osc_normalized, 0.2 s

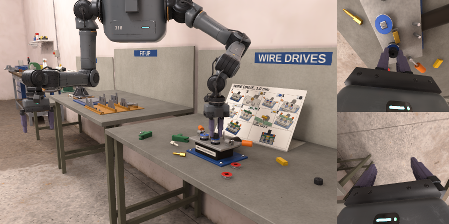R 407 -366 137, 4 1 -100, 65 -76 2, 94. L 415 379 115, 0 0 -100, -14 99 0, 24. Base. Camera 1516 224 442, -98 -4 -21, -3 100 -1

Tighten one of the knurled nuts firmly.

[0.000, 0.000, 0.000, 0.000, 0.000, 0.000, -1.00, 0.002, -0.004, 0.000, 0.000, 0.000, -0.661, 0.72, 0.000, 0.000, 0.000]
